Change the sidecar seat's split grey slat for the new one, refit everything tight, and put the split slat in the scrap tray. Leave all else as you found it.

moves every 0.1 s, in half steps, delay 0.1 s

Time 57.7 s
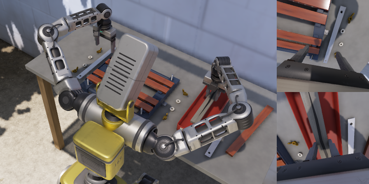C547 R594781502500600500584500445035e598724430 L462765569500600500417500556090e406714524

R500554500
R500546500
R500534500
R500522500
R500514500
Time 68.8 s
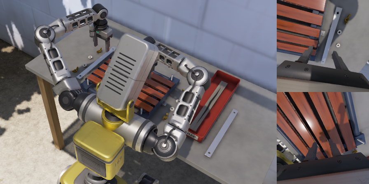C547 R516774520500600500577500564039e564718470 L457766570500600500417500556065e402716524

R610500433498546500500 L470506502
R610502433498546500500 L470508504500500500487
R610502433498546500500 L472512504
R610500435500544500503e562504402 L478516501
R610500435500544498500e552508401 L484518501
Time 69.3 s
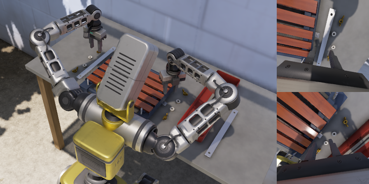C547 R543774504499600500595501530039e587716446 L450768570500600500417500556041e397719522

R610500435498546498500e546516401 L492520500
R610502435498546500500e538524402 L496520500
R610502435498544500500 L498520500
R610500433498544498500 L500520500
R612500433498546498500 L500516500
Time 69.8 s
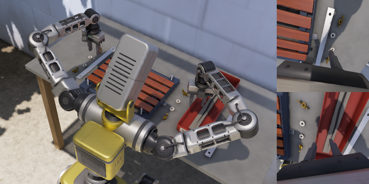C547 R576774484499600500599501484042e599722419 L448774571500600500417500556041e394722522

R612500433500546498500 L500514500
R604500438500542498500e504532430 L500510500
R597500444498538498500 L500508500
R572506460498528498500 L500506500
R537520480500514500500 L500504500
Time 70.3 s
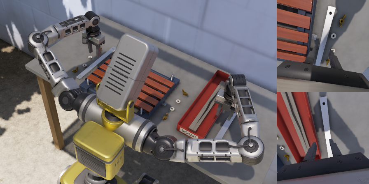C547 R603774468500600500585501448042e602732398 L448777571500600500417500556041e394723522

R512520495500504500500 L500504502
R502510500
L500500500
hold
hold
hold
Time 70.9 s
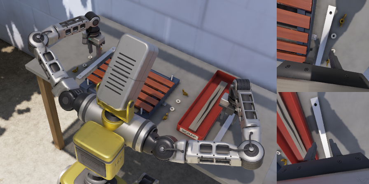C547 R606777466499600500583501445042e602735395 L448777571500600500417500556041e394723522

R496514496 L504514506
R493530488 L507530512
R493546484 L511546515
R491554483 L511554515
R491554487 L507554512
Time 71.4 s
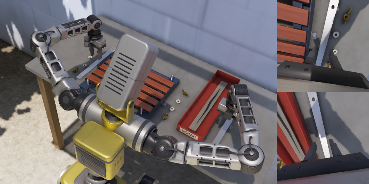C547 R604785464500600500583500445042e603738393 L449785573500600500417500556041e396724524

R496548494 L504548506
R500536498 L502536502
R500524500 L500524502
R500510500 L500510500
hold
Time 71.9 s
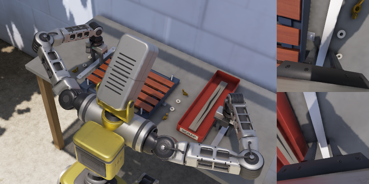C547 R604795463500600500583501445042e603742390 L450795574500600500417500556041e398726527

R500500500 L500500500
R500500500500500500460 L500500500500500500460
R500500500500500500460 L500500500500500500460
R500500500500500500460 L500500500500500500462
hold
hold
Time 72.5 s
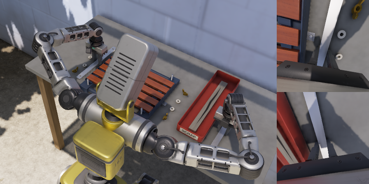C547 R604795463500600500583501445026e603742390 L450795574500600500417500556025e398726527

hold
R500480500 L500494500
R500456500 L500486500
R500432500e498478506 L500476500
R498420502e496468508 L500470500e498496498
R485426511 L500462500
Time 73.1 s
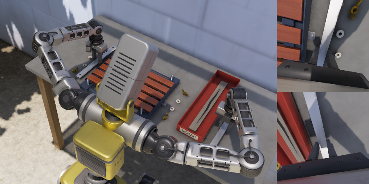C547 R604784463500600500583501445026e602740391 L450791574500600500417500556025e397725526

R467440520 L500460500
R448464533 L500458500
R434488542 L500458500
R427500546 L502458500
R427500544500500500500 L504460496
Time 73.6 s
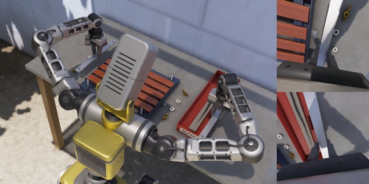C547 R591774471500600500583500445026e602731399 L450781574500600500417500556025e397723525

R429500544e491462555 L507466486
R429498546e487462559 L513474477
R429498546e484464561 L518484471
R429498546 L522494467
R429498544 L522498465
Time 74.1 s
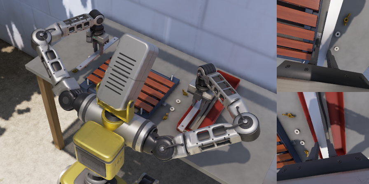C547 R571774483500600500583500445026e599721415 L454774569500600500417500556025e398720523

R429500544 L522498465
R429500546 L522500467
R429498546 L522500467
R429498544e462476566 L522498467
R429498544e458478565 L520498467
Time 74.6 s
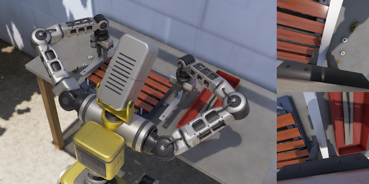C547 R552774495500600500583500445026e592715433 L460774560500600500417500556025e398718522

R429500546e454484565 L516500471
R429500546 L513502477
R434500542 L509504487
R444500535 L504508496
R465508522 L500510498
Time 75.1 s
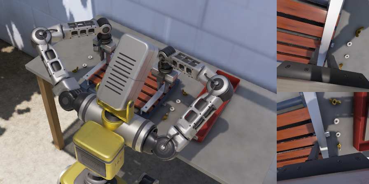C547 R533774507500600500583500445026e580711451 L463775554500600500417500556025e398717522

R487514509 L500508498
R498510500 L500504500
hold
hold
hold
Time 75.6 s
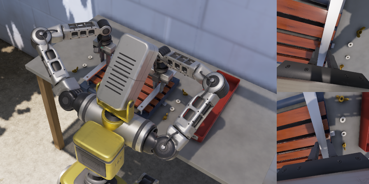C547 R530776509500600500583500445026e576711455 L463776554500600500417500556025e398717522

R500500500
hold
R500504500 L500504500
R500508500 L500508500
R500512500 L500512500
R500512500 L502512498
R500508500
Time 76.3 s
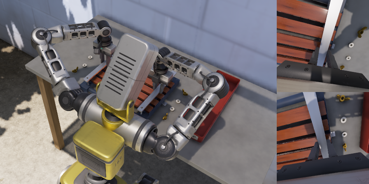C547 R530778509500600500583500445026e577712455 L463778554500600500417500556025e398718522

L500500500
hold
hold
R500510500 L500510500
R500520500 L500520500
R500522500 L500524500
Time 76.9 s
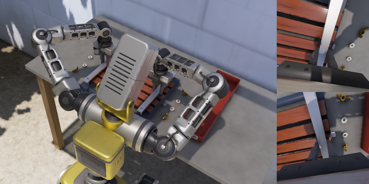C547 R530780509500600500583500445026e577713456 L463780554500600500417500556025e398718523

R500516500 L500518500
R500510500 L500510500
hold
hold
R500500500500500500514 L500500500500500500514
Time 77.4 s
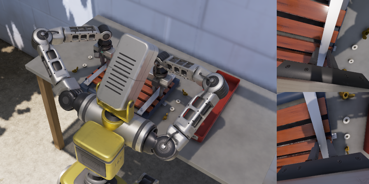C547 R530784509500600500583500445026e577714457 L463784554500600500417500556025e399719524

hold
hold
hold
R500490500 L500490500
R500472500 L500472500
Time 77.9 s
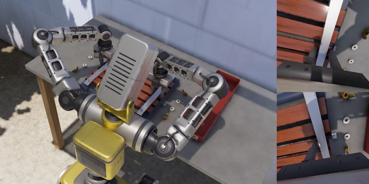C547 R530784509500600500583500445040e577714457 L463784554500600500417500556039e399719524

R511462489500486500500 L482462507
R531464474500460500500 L451464519
R546474461500436500500 L422474531e449536481
R555488453500422500500 L404488538
R557502451500420500500e551522445 L400502540
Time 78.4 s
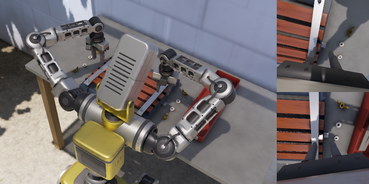C547 R537775503500600500597500476040e583714450 L451775559501600500417500556039e392722520

R555512453500422500500 L406514540
R542526463500438498500 L430528530
R523546481498466498500 L463548514
R508554494 L488554505
R502546500500498500500 L498544502
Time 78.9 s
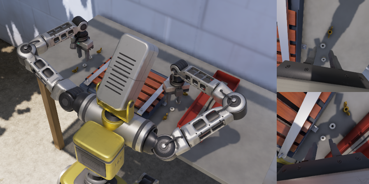C547 R548783494500600500596500528040e594721439 L433783566501600500417501556039e382734516

R500528500 L500526500
L500512500
R500502500
hold
hold
hold
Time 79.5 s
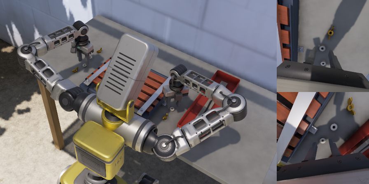C547 R548788494500600500596500528040e595724440 L433788566500600500417500556039e381736516

R498514500 L502514498
R498528500 L502528498
R498532500 L500532500
R500524500 L500526500
R500514498 L500514498
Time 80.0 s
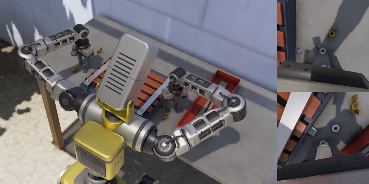C547 R547793494500600500596500528040e595726441 L434793566500600500417500556039e381738516

hold
R500500500
R500500500500500500460 L500500500500500500460
hold
hold
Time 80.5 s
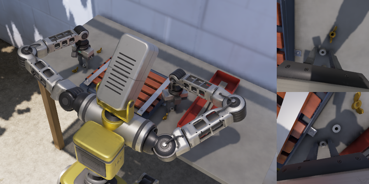C547 R547794494500600500596500528021e595727441 L434794566500600500417500556026e381738516

hold
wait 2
R500480500 L500480500
R500460500e494478492 L500458500
R500436500e491468488 L502434500
R498422500e489466489 L502420498
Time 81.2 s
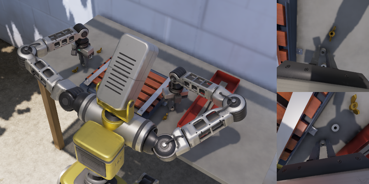C547 R547790494500600500596500528021e595725440 L434790566500600500417500556021e381737516

R486416495e485464491 L505412482
R467422488e480462497 L510420461
R436446476e473462510 L518448431
R410476465e465464522 L524478402
R397494460e460466530 L526496390
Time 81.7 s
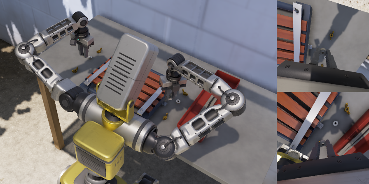C547 R540771491500600500596500528021e590715439 L436770557500600501417500556021e381732514

R397500460e454466535 L528502390
R406500464 L526502398
R420502469 L523504412
R445502477 L516504439
R469504488 L510504465
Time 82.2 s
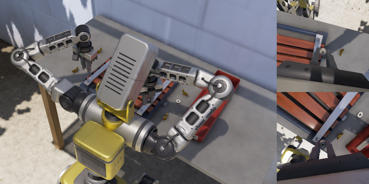C547 R514770481501600500596499528021e578706448 L443770530500600501417499556021e377737511

R488502497 L505504484
hold
R500500500
hold
hold
R500512504 L500512496
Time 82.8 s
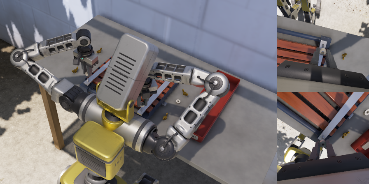C547 R510770479500600500596500528021e575705449 L444770525500600500417500556021e377737511

R498524506 L498524494
R498528506 L498528494
R498526502 L498526496
R500528500 L500526498
R500526500 L500526500
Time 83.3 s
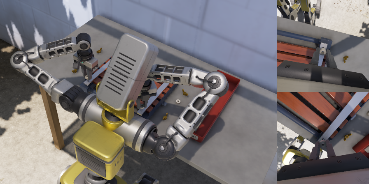C547 R510776480500600500596500528021e575707452 L444776524500600500417500556021e376742511

R500524502 L500526500
R500522502 L500532500
R500512500
L500506496
hold
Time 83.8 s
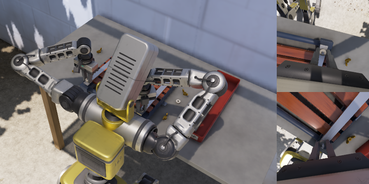C547 R510781480500600500596500528021e575708454 L444781524500600501417500555021e375746511

hold
L500500500500500500500
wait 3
R500500500500500500519 L500498500500500500519
hold
hold
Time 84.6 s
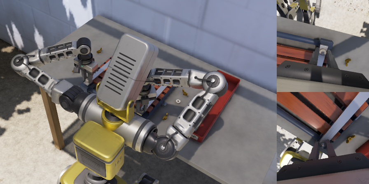C547 R510781480500600500596500528038e575708454 L444781524500600501417500555040e375746511

L500500500
R500492500 L500496500
R500470500 L500488498
R504454500500490500500 L500474496498500500500
R516452501500462500500 L498458498
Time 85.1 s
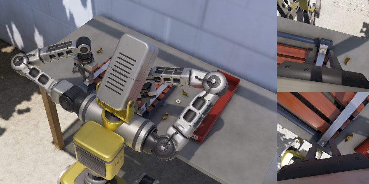C547 R510777480500600500596500529040e575708453 L444779524500600500417500555040e376745511

R528462502500434500500 L493454512
R536482500500418500500 L478468535
R540496500500410500500 L463484556
R540500502500406500500e535540490 L454494565
R538500502500410500503 L454498565500500502503
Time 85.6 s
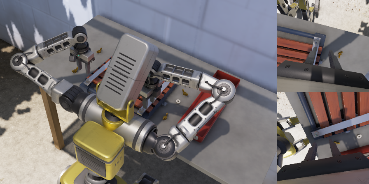C547 R519771480500600500556500583040e583714450 L438771533501600500417501555040e375744510

R534500500500420498500 L460502561
R532500500500428498500 L465502554
R534500500500424500500 L463502556e498504496
R538502500500414500500 L458502561
R538502500500408500500 L465514552
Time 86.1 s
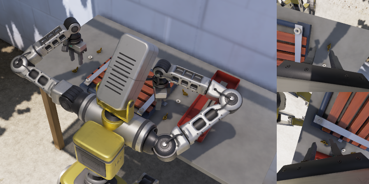C547 R528771480500600500484499599043e591724447 L427771549500600499417500556043e375748510

R538502500500408500500e519532483 L478532533
R538512500500414498500 L491542517
R534528500500424498500 L496546506502500500500
R522546501500448500500 L498544502
R508560500500476500500 L500544500
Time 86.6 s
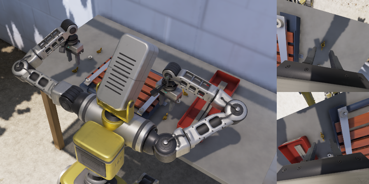C547 R538775480500600500420500560043e597734443 L423780555500600500417500556043e375754510

R502560500 L500536498e498526492
R500550500 L500526500
R500532500 L500514500
hold
hold
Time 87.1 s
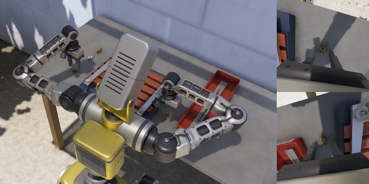C547 R539788480500600500417500555043e599742442 L422787555500600500417500555043e375761509

hold
L500500500
R500504500 L500504500
R500518500500502500500 L500518500500502500500
R500530500500504500500 L500530500500504500500e496510492
R500532500500504500500 L500532500500504500500
